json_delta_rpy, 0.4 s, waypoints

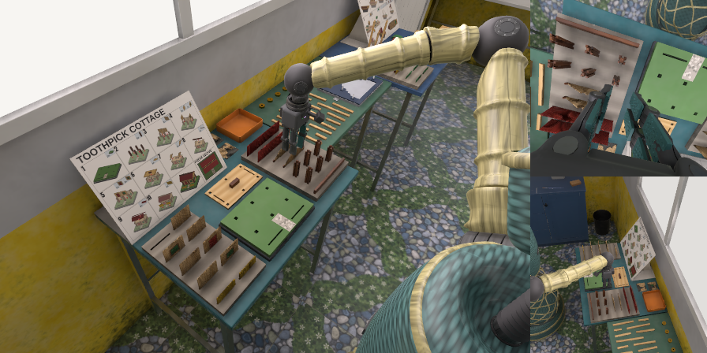R 679 -323 165, -1 0 -100, -9 100 0, 32. Camera 193 370 890, 45 -52 -72, -74 -68 3

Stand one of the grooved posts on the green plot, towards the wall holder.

{"arm": {"position": {"x": -1.7, "y": -11.8, "z": -86.7}, "rotation": {"roll": -0.2, "pitch": -0.4, "yaw": 0.5}}}
